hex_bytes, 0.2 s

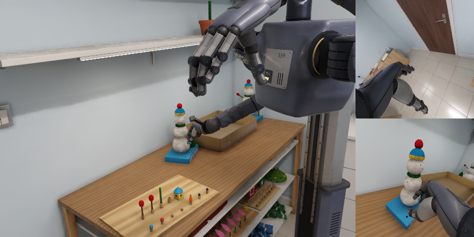R 29 584 1460, -53 82 22, -4 -28 96, 16, tips 15 26 125, 15 69 126, 6 44 74, -9 41 65, -22 39 59. L 79 91 463, 0 100 0, 95 0 32, 96, tips 15 12 123, 21 -106 124, 4 -106 125, -13 -107 122, -28 -104 102. Camera 1489, -1 30 95, 100 5 0

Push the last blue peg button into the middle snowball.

9086047A3861767692D618008008008008008008008008008008008008008008008007FF800800800800000800800800800800800800800800800800800800800800
